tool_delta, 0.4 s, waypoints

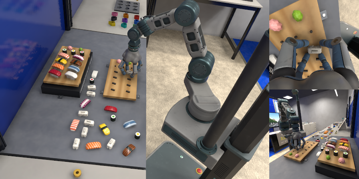R 77 814 1054, -1 100 0, 40 0 -92, 51, tips 0 -36 157, 36 0 157, 0 35 158, -35 0 157. Base. Camera 1660, 9 67 74, 99 -13 0

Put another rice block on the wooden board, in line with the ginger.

R494504479500500500501t500500500i499500500m500501500r499500500 B500500500
